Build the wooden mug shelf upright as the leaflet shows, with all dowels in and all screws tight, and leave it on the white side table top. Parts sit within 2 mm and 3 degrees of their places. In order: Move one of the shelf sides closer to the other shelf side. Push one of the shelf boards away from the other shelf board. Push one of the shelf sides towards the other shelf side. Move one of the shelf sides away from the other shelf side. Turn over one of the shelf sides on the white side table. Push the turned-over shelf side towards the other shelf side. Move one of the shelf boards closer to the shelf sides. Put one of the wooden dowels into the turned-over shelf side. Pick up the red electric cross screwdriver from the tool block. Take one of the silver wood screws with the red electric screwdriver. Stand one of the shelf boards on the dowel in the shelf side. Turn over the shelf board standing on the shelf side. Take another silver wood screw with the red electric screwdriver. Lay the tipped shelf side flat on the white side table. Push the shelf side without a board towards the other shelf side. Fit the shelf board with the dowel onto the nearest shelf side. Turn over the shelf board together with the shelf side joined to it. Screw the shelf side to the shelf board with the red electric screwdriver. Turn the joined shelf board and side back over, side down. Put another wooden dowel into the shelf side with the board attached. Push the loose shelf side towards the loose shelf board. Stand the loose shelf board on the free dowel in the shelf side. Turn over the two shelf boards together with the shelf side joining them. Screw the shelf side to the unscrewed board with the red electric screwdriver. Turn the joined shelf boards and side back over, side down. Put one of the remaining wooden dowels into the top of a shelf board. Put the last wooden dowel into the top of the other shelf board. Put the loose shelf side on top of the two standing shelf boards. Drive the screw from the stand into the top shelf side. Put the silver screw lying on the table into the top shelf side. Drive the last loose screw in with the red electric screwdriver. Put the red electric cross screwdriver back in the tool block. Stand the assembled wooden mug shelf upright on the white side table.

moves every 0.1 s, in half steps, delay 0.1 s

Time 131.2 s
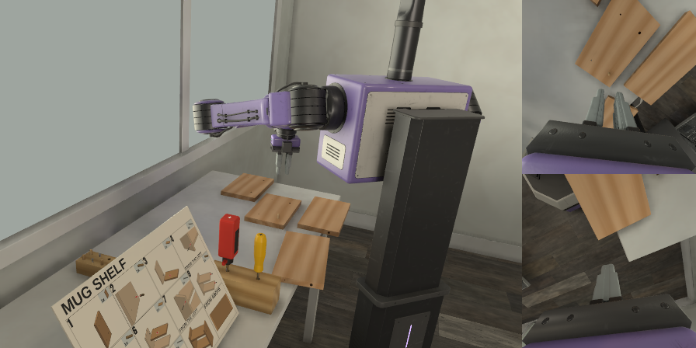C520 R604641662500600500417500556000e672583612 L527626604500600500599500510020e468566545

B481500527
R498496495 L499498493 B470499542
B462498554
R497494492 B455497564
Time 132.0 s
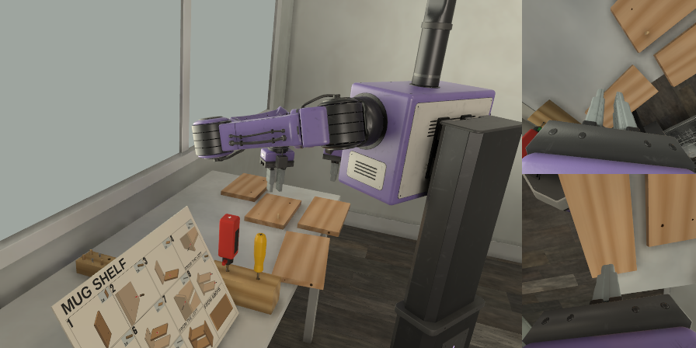C520 R577641635500600500405500532000e656583605 L518626559500600500593500537020e478566486

R501500498 B449497569
B454497563
B461498554
B470498542
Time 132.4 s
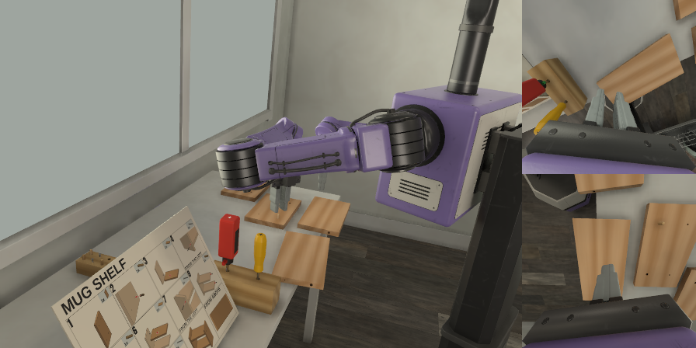C520 R563641609500600500401500511000e646583597 L521626523500600500584500555020e496566443

R501502504 B480499527
L499502506 B490499513
R500504507
hold
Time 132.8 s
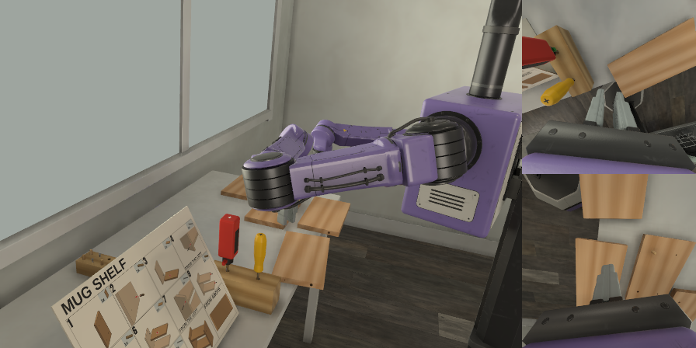C520 R559641597500600500400500502000e642583593 L525626508500600501578500562020e507567426

R500502503500502500500
hold
hold
R502498499500500500500
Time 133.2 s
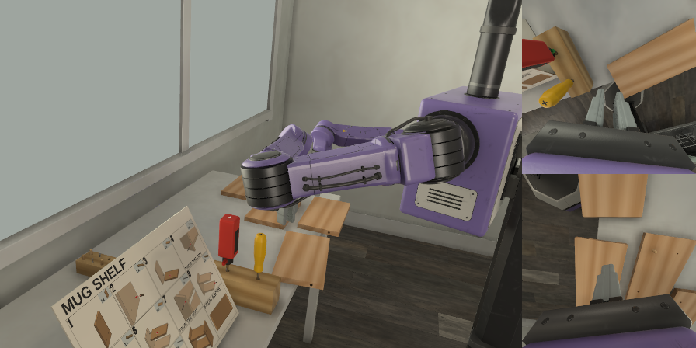C520 R559642599500600500400500503000e643583593 L524626509500600500578500562020e507567427

hold
L500500503
hold
hold
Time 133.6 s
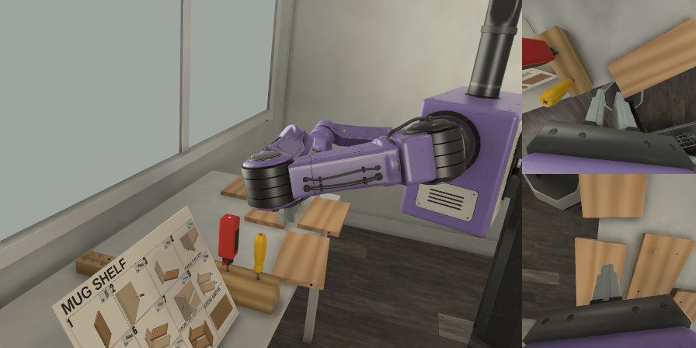C520 R559641598500600500400500503000e642583593 L524626509500600500578500562020e507567427

L469482485500486500540 B500500500
L437464472500472500540
L410450459500460500534
L404444454500456500500
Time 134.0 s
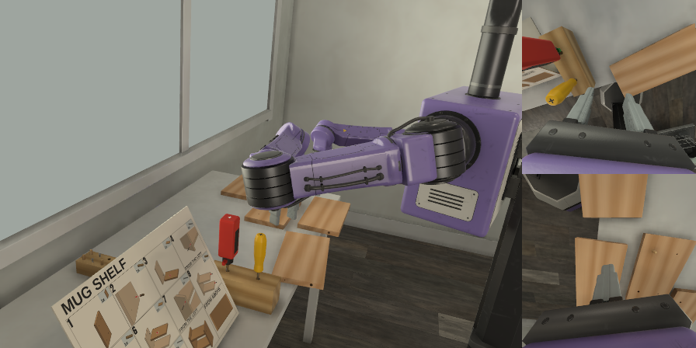C520 R559641598500600500400500503000e642583593 L521624507500600500574500567060e507565424

L401442453500456500500
L401442453500454500500
L400446455499454498500
L402456455499456498500
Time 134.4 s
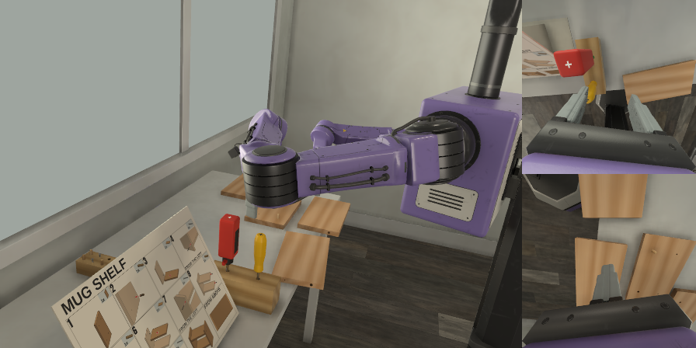C520 R559641598500600500400500503000e642583593 L505615500500600500556500583072e507560416

L413486459500462500500
L431514466500468500500
L456526478
hold
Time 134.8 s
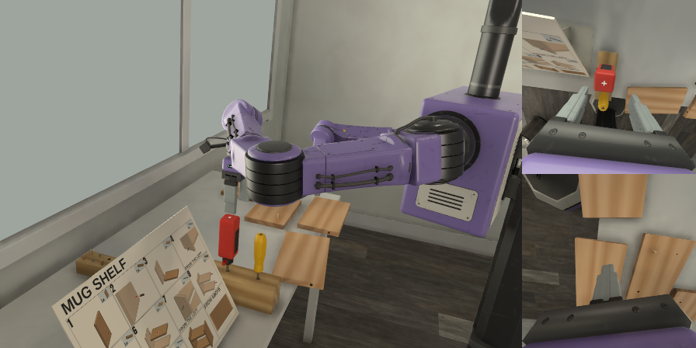C520 R559641598500600500400500503000e642583593 L490611493501600500536499593072e508557411

hold
hold
hold
L500500500
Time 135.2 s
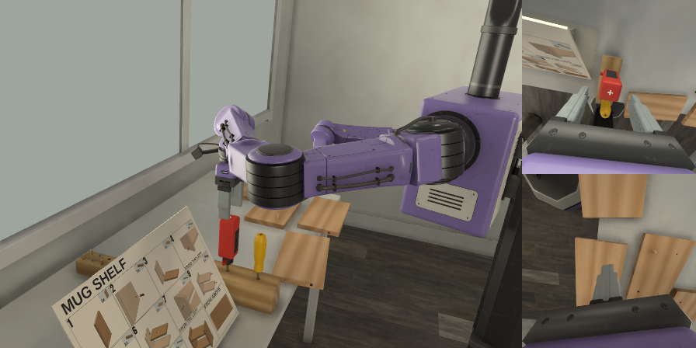C520 R559641598500600500400500503000e642583593 L488613492500600500532500595072e508558410

L500514503e501514504
L499540506500502500500
L499564506500504500500
L498578504
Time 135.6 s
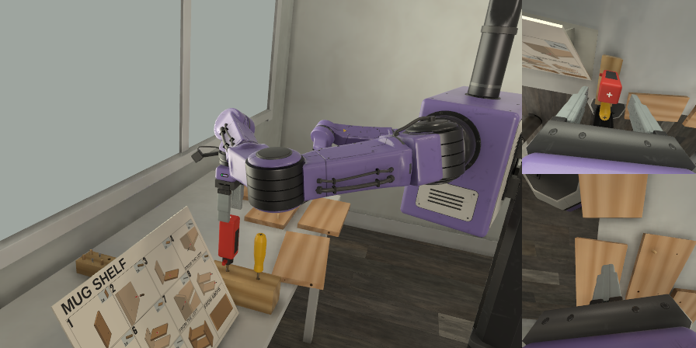C520 R559641598500600500400500503000e642583593 L488617492500600500532500595072e508560411

L498580501
L500580500
L500572500
L500560500
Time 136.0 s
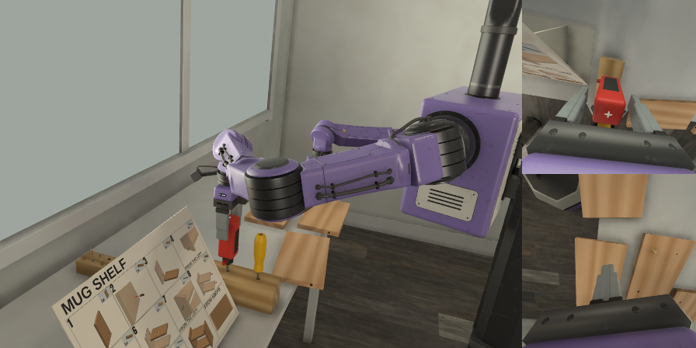C520 R559641598500600500400500503000e642583593 L487629493500600500534500594072e509564412

L500542500
L500524500
hold
hold
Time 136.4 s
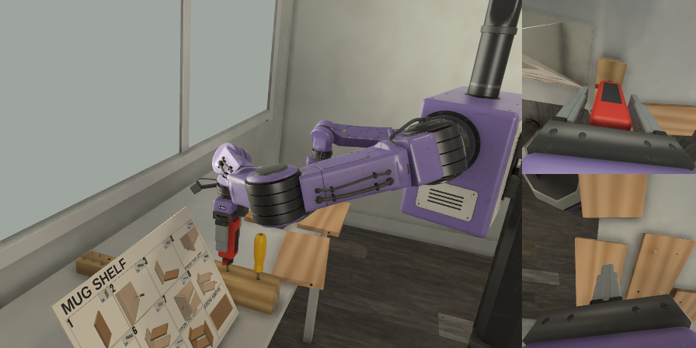C520 R559641598500600500400500503000e642583593 L487636493500600500534500594072e509567413

hold
hold
L500500500500500500460
L500500500500500500460
L502500499500500500460
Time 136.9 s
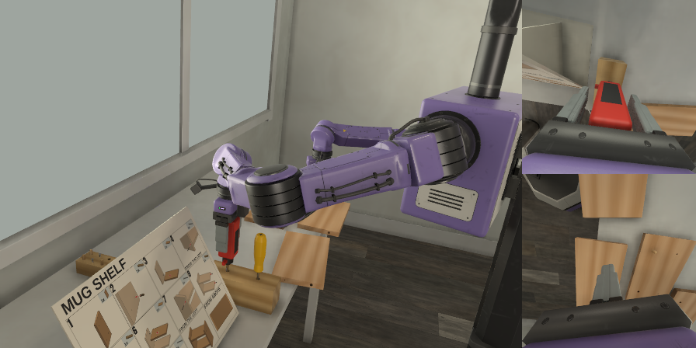C520 R559641598500600500400500503000e642583593 L487636493500600500534500594057e509568413

L502500499500500500490
L502500499500500500490
L500500500500500500490
hold
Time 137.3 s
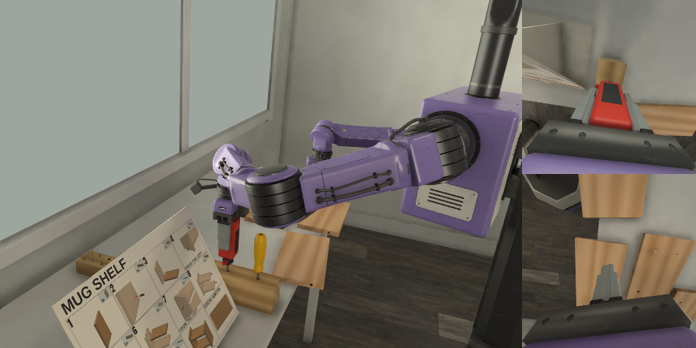C520 R559641598500600500400500503000e642583593 L487636493500600500534500594046e509568413

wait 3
L500454500
L502408499
L502366499e491450492
L502358499498502501500e492450493
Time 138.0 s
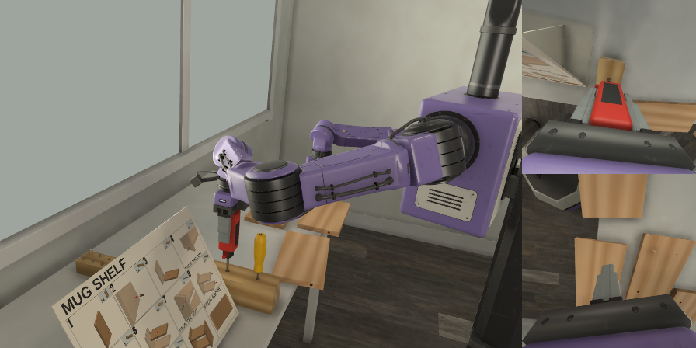C520 R558641598500600500400500503000e642583593 L487629493500600500534500594046e509565412

L503392500
hold
L500474500
hold
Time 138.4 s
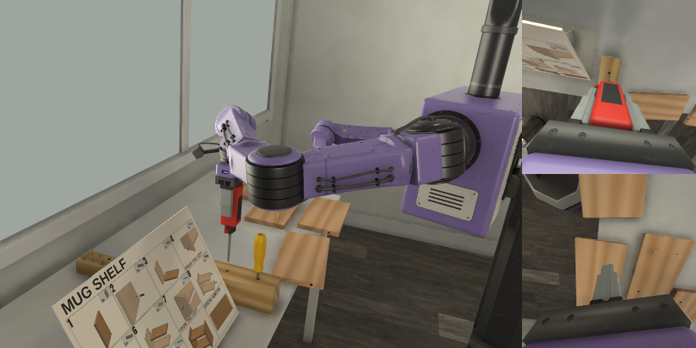C520 R559641598500600500400500503000e642583593 L488613493500600500534500594046e508559411

hold
hold
hold
hold
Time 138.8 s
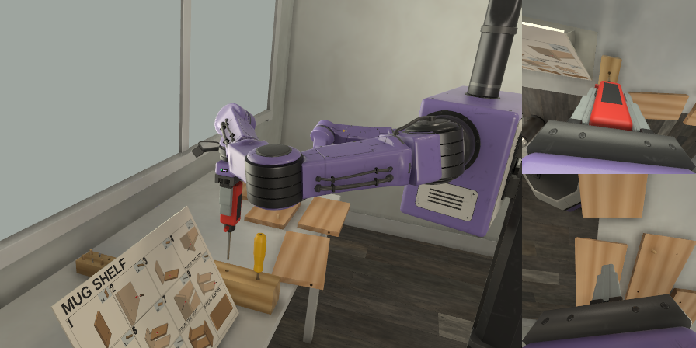C520 R559641598500600500400500503000e642583593 L487613493500600500534500594046e508559411

B501500495
B504500486
B508500475
R502502503 L501498504 B511500466
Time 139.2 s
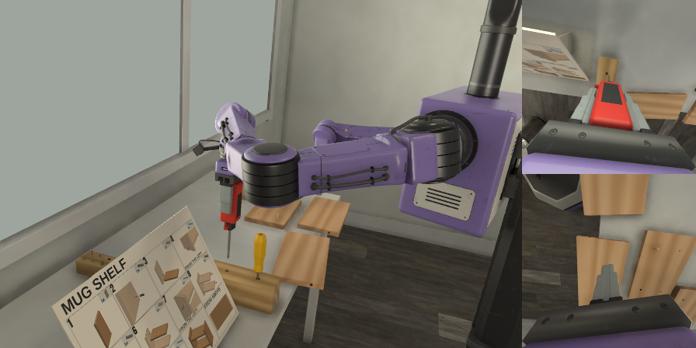C520 R561641600500600500400500505000e644583593 L487613496500600500537500593046e506559414

B513500457
R503502503 B515499449
L501498501 B518499441
B520499435
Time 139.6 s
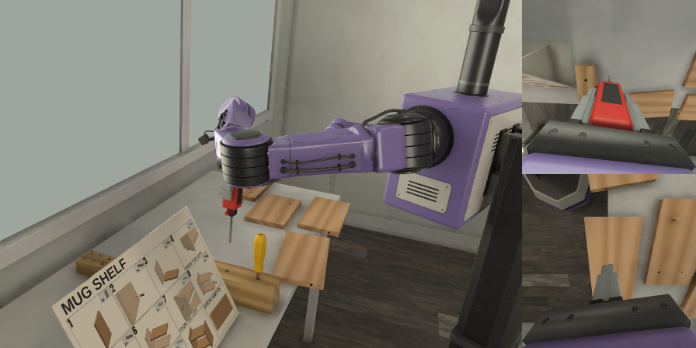C520 R575641612500600500402500519000e655583594 L488613519500600500549500587046e496559432

R501500501 L503498503 B521499429
B523498423
R504500501 B524498420
L503496502 B525498419
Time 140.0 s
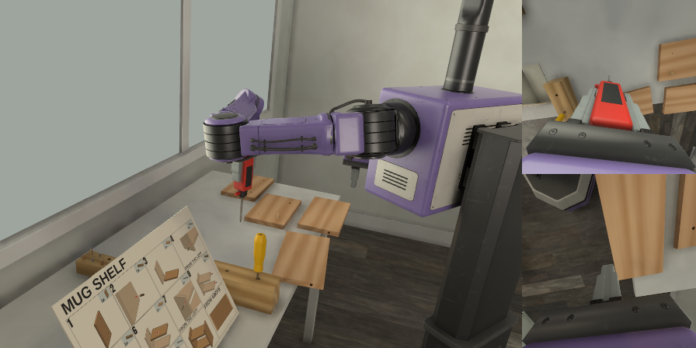C520 R600641627500600500408500539000e674583591 L495613555500600500567500575046e485559467

B525498418
B525498417
B524498419
B524498422
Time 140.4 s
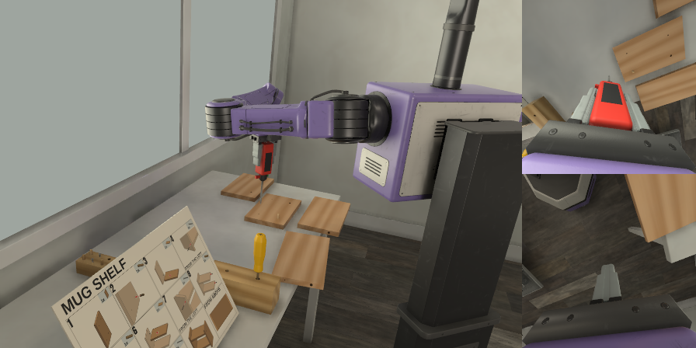C520 R631642636500600500420500560000e694583584 L512613592500600500583500556046e481559509

B522498426
B521498432
B519499438
R498498498 B517499445
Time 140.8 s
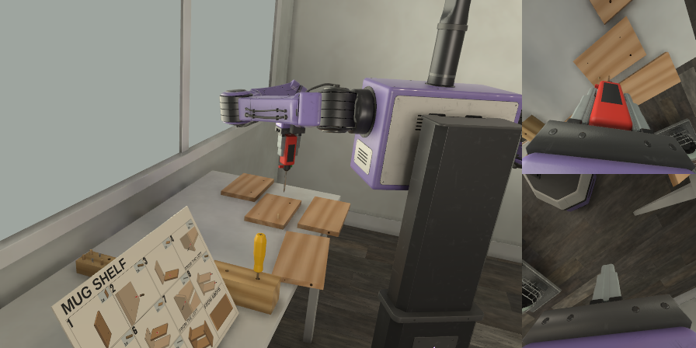C520 R660642638500600500435500576000e711583573 L534613620499600500593501538046e486559546

B514499453
L498498496 B511499461
B508499471
R498498498 B505499480
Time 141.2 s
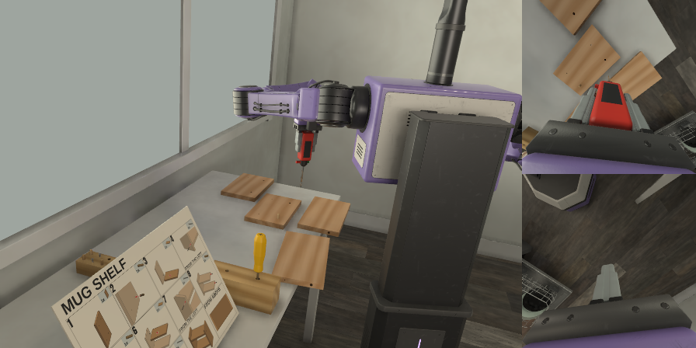C520 R677642636500600500445500584000e720583565 L550613635499600500597501525046e494559570

L496496496 B503499491
R496498500 B506499502
B516500515
B529500530
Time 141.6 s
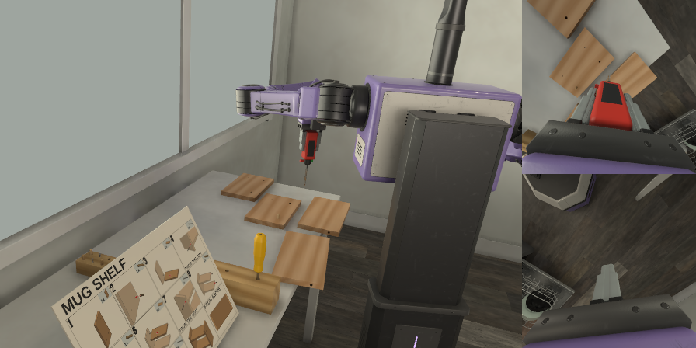C520 R680641637500600500447500585000e722583563 L552612637499600500597500523046e496559576

R496504508 L496502508 B542501545
B552502556
B560503564
R496500502 L494500500 B564504567
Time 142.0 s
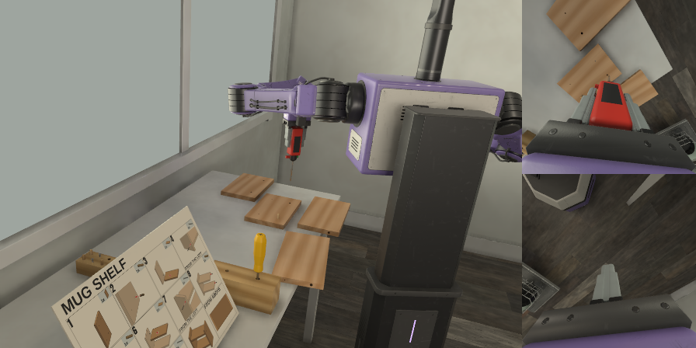C520 R663642663500600500437500577000e715583591 L536613648499600500594501535046e489559579

B565504568
B563504565
B558504559
B550503552
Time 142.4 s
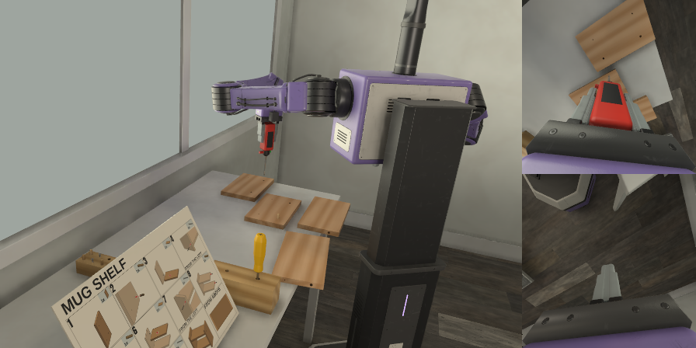C520 R632642697500600500424500565000e697583636 L510613659500600500586500552046e477559582

B539503540
L504494493 B526502526
L506492494 B513502511
R509496493 L508492495
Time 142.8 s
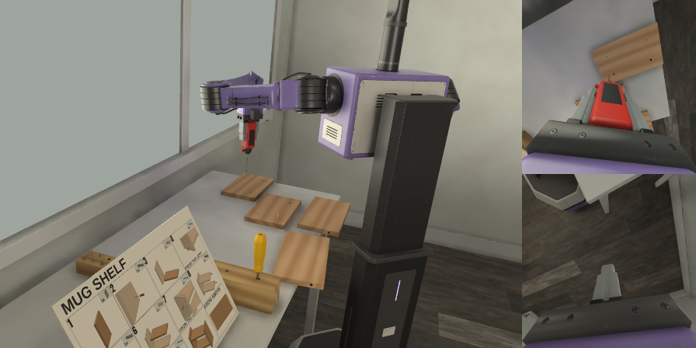C520 R611642714500600499417501556000e680583663 L494613662500600500579500561046e469559582

hold
hold
hold
hold
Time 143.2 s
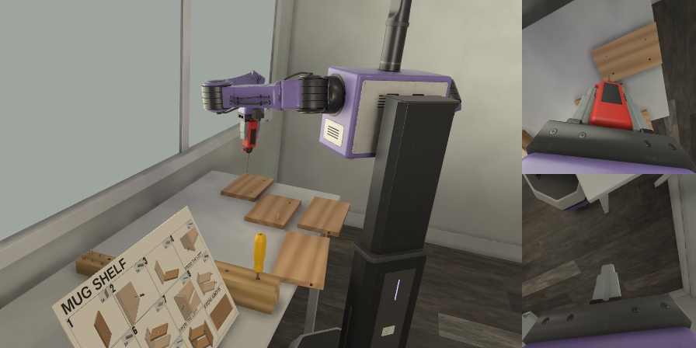C520 R613641713500600500417500556000e680583663 L496612662499600500580501560046e469559583

hold
hold
hold
L481496460 B500500500
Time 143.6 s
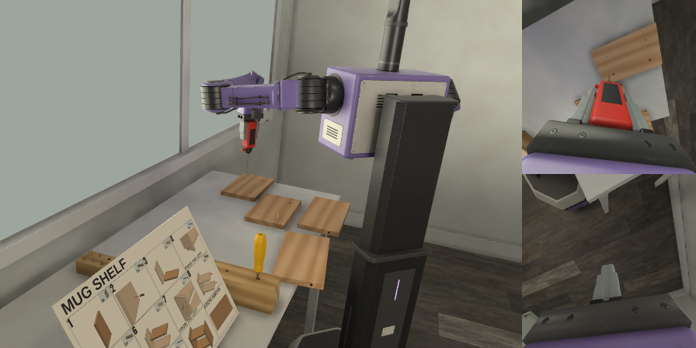C520 R613642713500600500417500556000e680583663 L495613662500600500580500560046e469559583

L457496421
L440496389
L435496374
L434496372
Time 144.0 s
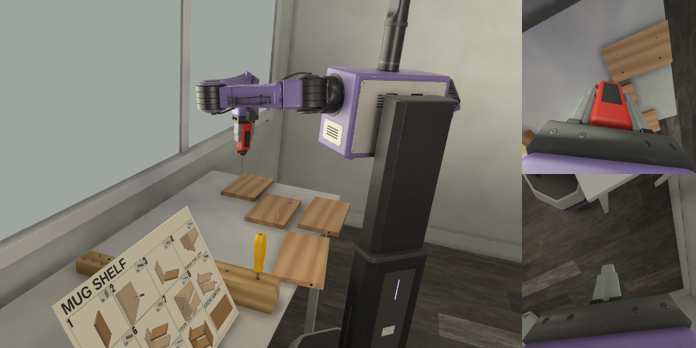C520 R612642713500600500417500556000e680583663 L489613651499600501580500561046e466557573

L436496372
L435496374498502499500
L435496374
L433496373
